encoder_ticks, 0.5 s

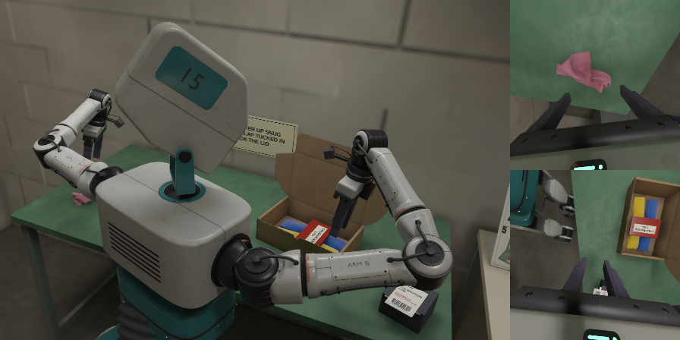R joints 107 55 -77 106 -67 106 -37, 403 -228 264, -1 15 -99, 100 7 0, 40. L joints 116 93 -100 69 -111 107 -78, 271 739 154, -15 18 -97, -76 -65 0, 118. Torso joints 334. Camera -456 -604 901, 70 54 -47, 63 -77 5
3261,2671,1173,3250,1291,3250,1633,40,3364,3108,908,2831,789,3266,1159,118,334

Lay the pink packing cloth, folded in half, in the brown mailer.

3261,2671,1173,3249,1291,3250,1633,40,3334,3097,884,2805,849,3217,1285,108,334
